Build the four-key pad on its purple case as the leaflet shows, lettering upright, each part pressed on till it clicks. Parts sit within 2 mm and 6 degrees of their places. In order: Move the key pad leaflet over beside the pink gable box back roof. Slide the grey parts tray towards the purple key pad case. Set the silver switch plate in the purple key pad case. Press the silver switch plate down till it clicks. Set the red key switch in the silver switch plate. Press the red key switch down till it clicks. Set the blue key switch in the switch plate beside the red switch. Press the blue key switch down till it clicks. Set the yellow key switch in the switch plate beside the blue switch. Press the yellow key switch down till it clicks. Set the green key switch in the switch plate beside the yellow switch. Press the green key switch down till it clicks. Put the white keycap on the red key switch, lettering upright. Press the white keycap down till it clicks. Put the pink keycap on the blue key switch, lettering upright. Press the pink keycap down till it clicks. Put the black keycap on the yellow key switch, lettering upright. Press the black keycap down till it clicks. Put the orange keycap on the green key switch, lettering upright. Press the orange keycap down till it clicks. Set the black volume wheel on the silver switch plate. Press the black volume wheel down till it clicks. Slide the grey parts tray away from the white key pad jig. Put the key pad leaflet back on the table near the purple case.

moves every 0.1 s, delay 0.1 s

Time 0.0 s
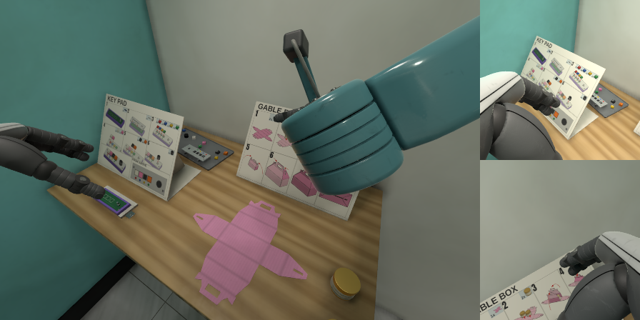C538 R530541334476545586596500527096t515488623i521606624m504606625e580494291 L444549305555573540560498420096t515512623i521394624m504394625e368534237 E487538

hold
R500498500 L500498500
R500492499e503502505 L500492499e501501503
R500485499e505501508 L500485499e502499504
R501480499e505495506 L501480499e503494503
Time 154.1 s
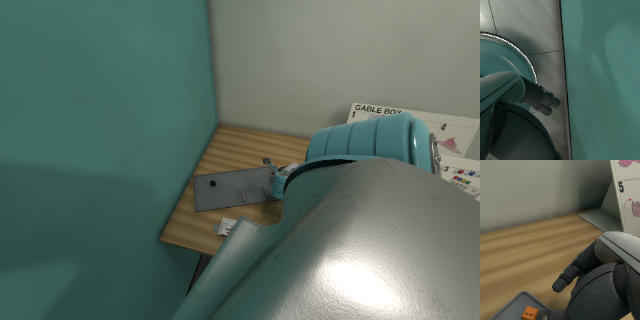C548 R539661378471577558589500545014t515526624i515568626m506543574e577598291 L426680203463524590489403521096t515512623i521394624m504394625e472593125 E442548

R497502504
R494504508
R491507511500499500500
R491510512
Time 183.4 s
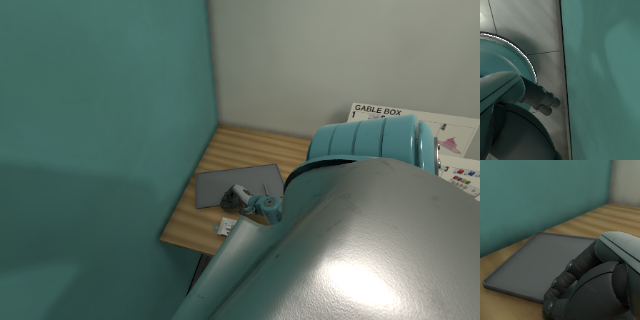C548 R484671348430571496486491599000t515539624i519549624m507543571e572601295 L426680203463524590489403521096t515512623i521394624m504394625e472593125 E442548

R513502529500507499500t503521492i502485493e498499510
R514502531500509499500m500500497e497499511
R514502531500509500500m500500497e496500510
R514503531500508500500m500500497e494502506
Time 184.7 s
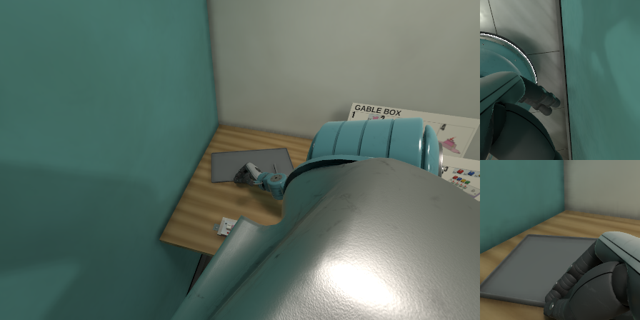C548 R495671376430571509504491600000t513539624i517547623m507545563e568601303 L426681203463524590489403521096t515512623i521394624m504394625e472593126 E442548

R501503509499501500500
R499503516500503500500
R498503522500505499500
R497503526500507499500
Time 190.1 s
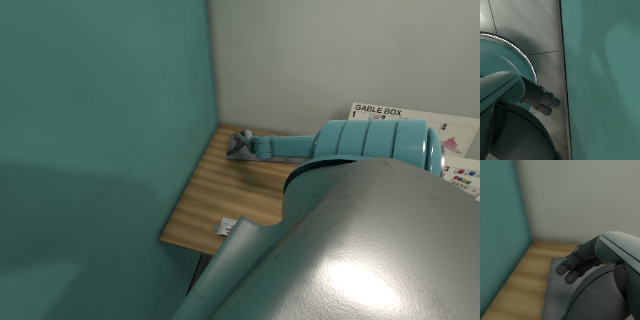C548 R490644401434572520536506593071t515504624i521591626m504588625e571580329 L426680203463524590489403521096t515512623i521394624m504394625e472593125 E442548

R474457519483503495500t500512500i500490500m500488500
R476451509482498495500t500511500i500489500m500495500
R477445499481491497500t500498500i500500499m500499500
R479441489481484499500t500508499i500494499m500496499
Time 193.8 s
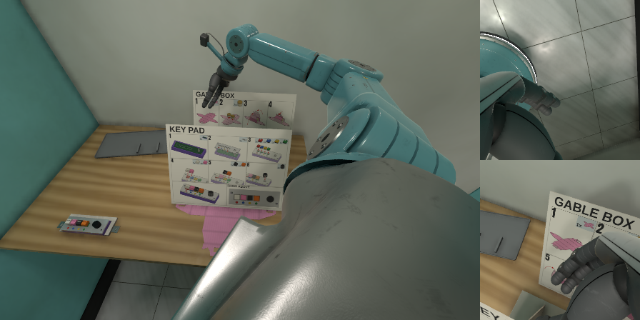C548 R472594395445573459503550586040t515520624i521574626m504574625e556556349 L426680203463524590489403521096t515512623i521394624m504394625e472593125 E442548

B472489494
B479491495
B486494497
B492497498
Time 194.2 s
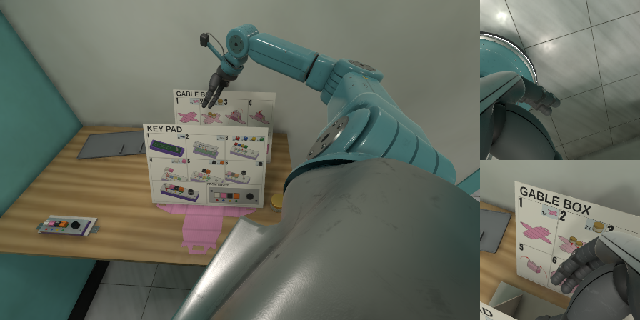C548 R472594395445573459503550586040t515520624i521574626m504574625e556556349 L426680203463523590489403521096t515512623i521394624m504394625e471593125 E442548

hold
hold
hold
hold
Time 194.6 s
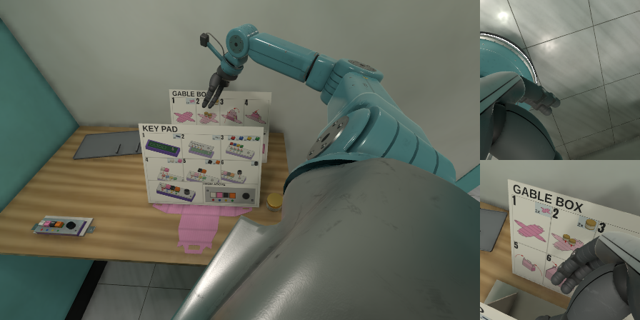C548 R472594395445573459503550586040t515520624i521574626m504574625e556556349 L426680203463524590489403521096t515512623i521394624m504394625e472593125 E442548

hold
hold
hold
R497505496
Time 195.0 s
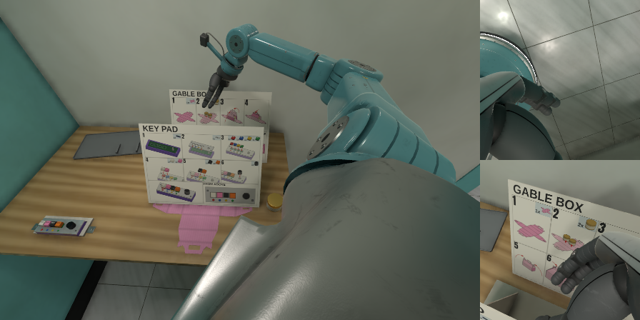C548 R472594395445573459503550586040t515520624i521574626m504574625e556556349 L426680203463524590489403521096t515512623i521394624m504394625e472593125 E442548

R494510492
R492515487
R491519485500501500500
R491521484
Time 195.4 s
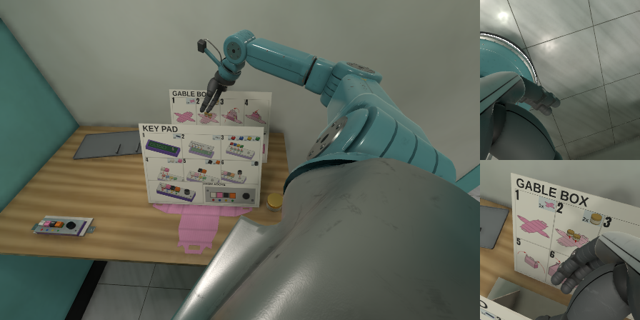C548 R470598392445573459503550586040t515520624i521574626m504574625e556557349 L426680203463524590489403521096t515512623i521394624m504394625e472593125 E442548

R492521485
R494521486
R496519488
R498514491500501500500
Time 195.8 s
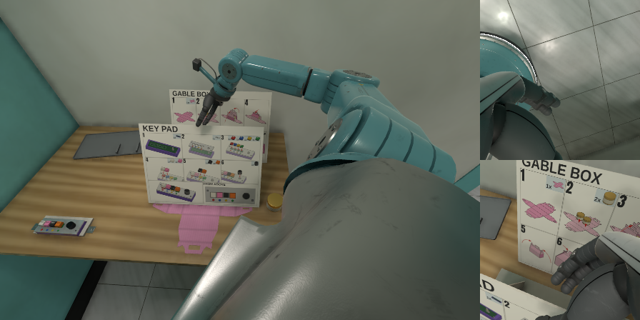C548 R466607385445573460504550586040t515520624i521574626m504574625e557560348 L426680203463524590489403521096t515512623i521394624m504394625e472593125 E442548

R499508495
R500504497
hold
hold
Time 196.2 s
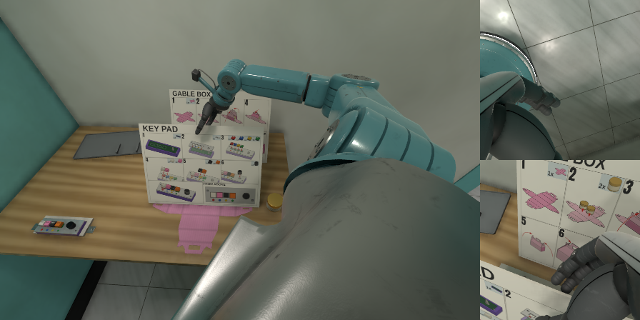C548 R466611382445573460504550586040t515520624i521574626m504574625e557561347 L426680203463524590489403521096t515512623i521394624m504394625e472593125 E442548

hold
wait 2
R499500501
hold
hold
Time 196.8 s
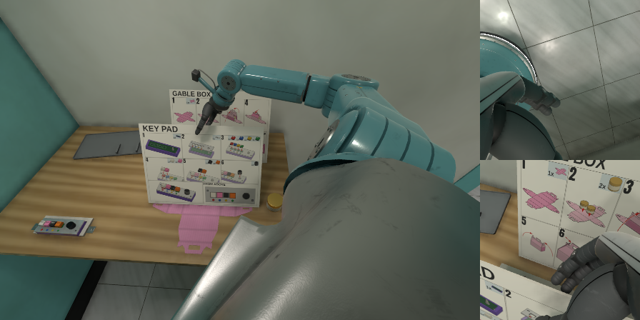C548 R465611383445573460504550586040t515520624i521574626m504574625e557561347 L426680203463524590489403521096t515512623i521394624m504394625e472593125 E442548

hold
Rt500506500i500495500m500496500
hold
Rt500506500i500494500m500496500
Rt500505500i500494500m500496500
Rt500504500i500494500m500496500
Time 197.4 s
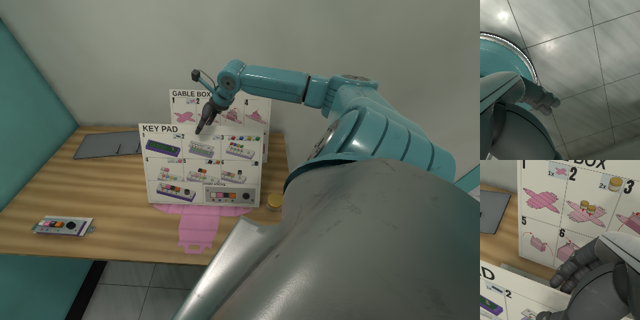C548 R465611383445573460504550586030t515525624i521569626m504570625e557561347 L426680203463524590489403521096t515512623i521394624m504394625e472593125 E442548

Rt500504500i500494500m500496500
Rt500504500i500494500m500496500
Rt500504500i500494500m500496500
Rt500504500i500494500m500496500
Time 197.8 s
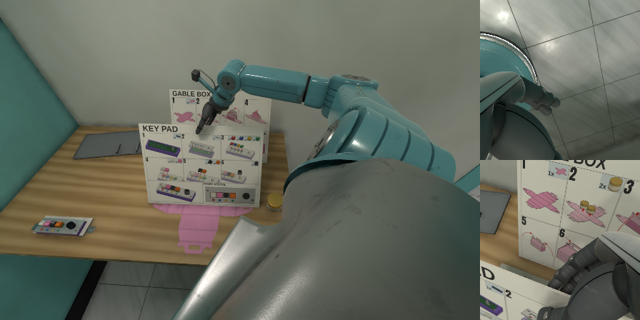C548 R465611383445573460504550586018t515530624i521562626m504565625e557561347 L426680203463524590489403521096t515512623i521394624m504394625e472593125 E442548

Rt500504500i500494500m500496500
Rt500505500i500494500m500496500
Rt500505500i500494499m500496500
Rt500505500i500498499m500495500
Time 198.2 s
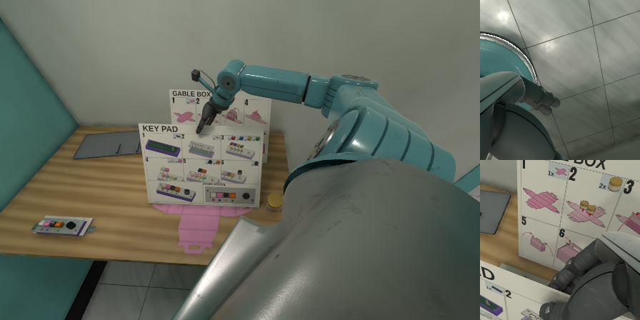C548 R466611383445573460504550586008t516535625i521555626m504560625e557561347 L426680203463524590489403521096t515512623i521394624m504394625e472593125 E442548

Rt500505500m500495500
R500498498501500500500t500500499m500495500
R500496495502500500500m500495500
R500494490504500500500t500509497i500494498m500498499
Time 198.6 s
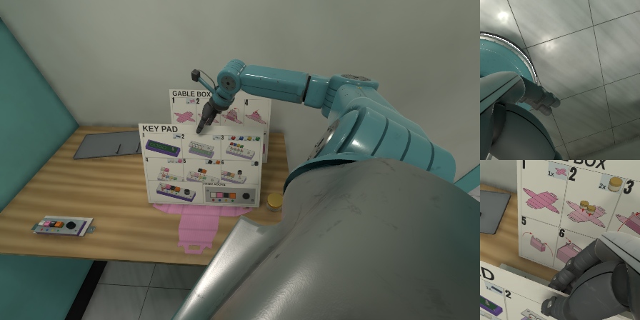C548 R466611382445573461505550587001t516539625i521555626m504555625e557561347 L426680203463524590489403521096t515512623i521394624m504394625e472593125 E442548

R499492485506500499500t502526490i499485493m501495496
R499489480508500499500t505538481i498477488m501490493
R499488477510500500500t505538479i497474486m501487493
R499488475510499500500m501487493
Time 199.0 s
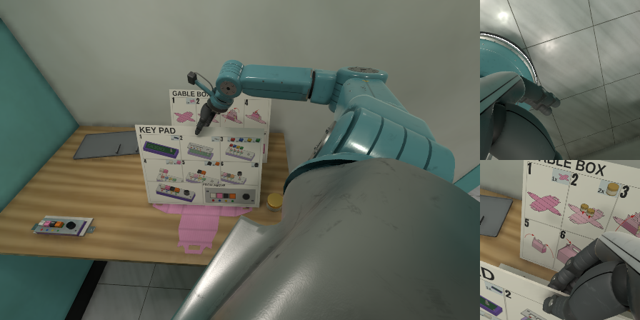C548 R465608377445577467505542591000t515542624i521554625m504555625e560556347 L426680203463524590489403521096t515512623i521394624m504394625e472593125 E442548

R499489475509499500500
R499490479508500500500m500486492
R499490483506500500500m498486492
R499489488504500500500
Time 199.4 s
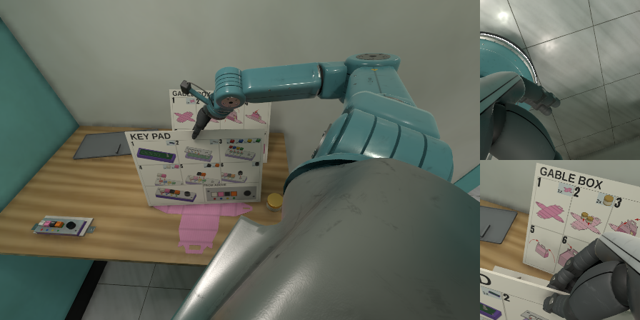C548 R465603367446581479505528596000t515542624i522553625m508555625e563551347 L426680203463524590489403521096t515512623i521394624m504394625e472593125 E442548

R500486493502500500500
R500485497t508537478
R500485499
R500487500
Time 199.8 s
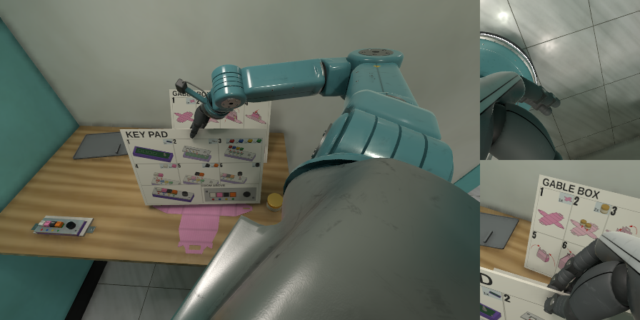C548 R465598364446582482505524597000t514542624i522553625m502555625e563549347 L426680203463524590489403521096t515512623i521394624m504394625e472593125 E442548

R500491500
R500494500
hold
hold
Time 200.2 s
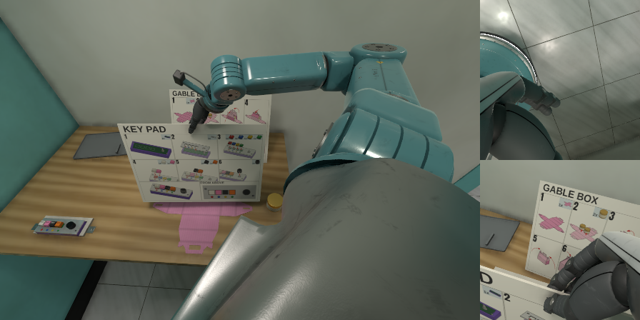C548 R465594363446582482505525597000t515542624i522553625m502554625e563547348 L426680203463524590489403521096t515512623i521394624m504394625e472593125 E442548

hold
B502501500
B507504500
B513508499
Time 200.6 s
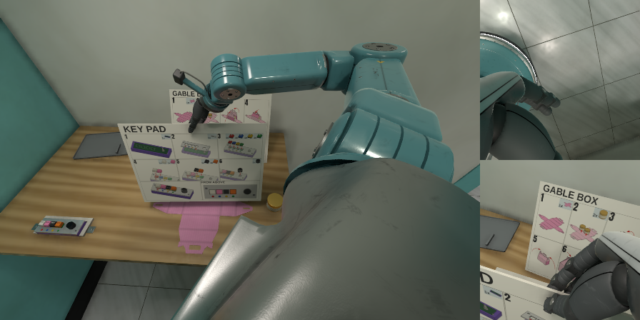C548 R464594364446582482505525597000t515542624i522553625m502554625e562547348 L426680203463524590489403521096t515512623i521394624m504394625e471593125 E442548

B520513498
B527517498
B533520498
B539523497
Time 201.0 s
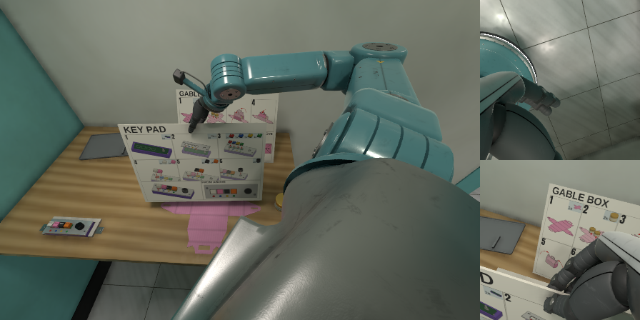C548 R464594364446582482505525597000t515542624i522553625m502554625e562547348 L426680203463524590489403521096t515512623i521394624m504394625e471593125 E442548

B544527497
Rt507536479i497474485 B548530497
B551532497
B554533496
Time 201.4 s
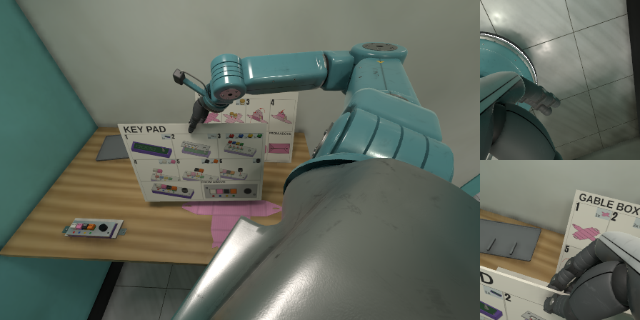C548 R464594364446582482505525597000t515542624i521553625m502554625e563547348 L426680203463524590489403521096t515512623i521394624m504394625e472593125 E442548

B557534496
B558535496
B558536496
B558536496
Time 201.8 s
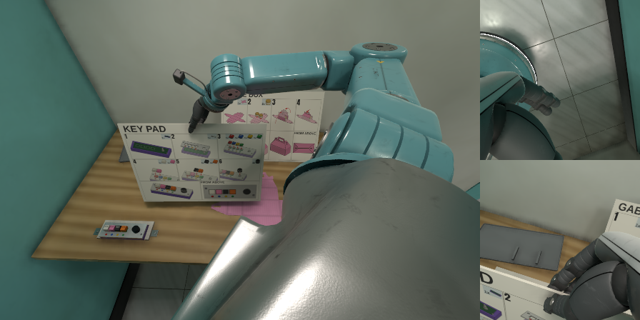C548 R465594364446582482505525597000t515542624i521553625m502554625e563547347 L426680203463524590489403521096t515512623i521394624m504394625e472593125 E442548

B557535496
B555534496
B553532496
R501499500501500500500 B549530497
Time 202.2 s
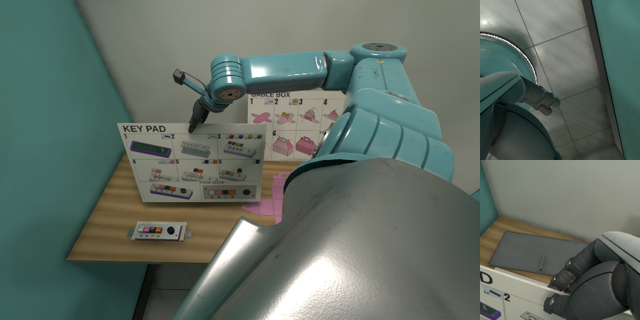C548 R465594364446582482505525597000t515542624i521553625m502554625e563547347 L426680203463524590489403521096t515512623i521394624m504394625e472593125 E442548

B545527497
B540524497
B534521497
B528518498
